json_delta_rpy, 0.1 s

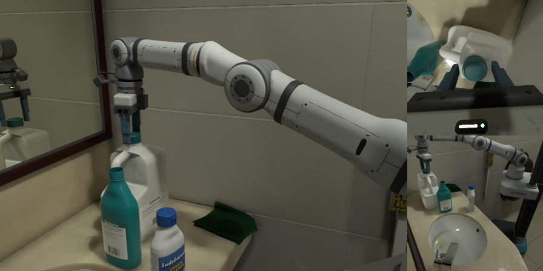R 700 396 283, 4 1 -100, 86 -52 3, 62. Camera -281 557 572, 90 -34 -29, -36 -93 -1

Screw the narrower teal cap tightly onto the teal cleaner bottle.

{"arm": {"position": {"x": -2.4, "y": -1.9, "z": 14.3}, "rotation": {"roll": -0.3, "pitch": -0.2, "yaw": 5.0}}}
